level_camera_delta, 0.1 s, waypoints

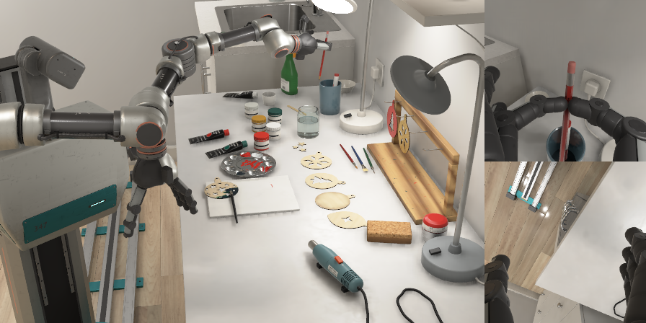R -200 736 1208, 0 100 0, 75 0 66, 126, tips 0 -75 145, 23 74 147, 0 74 147, -23 74 147. L 267 710 2288, 75 21 63, 64 1 -77, 0, tips 0 12 129, 23 -78 145, 0 -5 131, -23 -78 145. Base. Camera 970, -2 45 89, 100 3 0

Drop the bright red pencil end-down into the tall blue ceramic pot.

R500500500500500500500 L512496524503503495500t500493495i500500500m500509494r500500500 B500500500
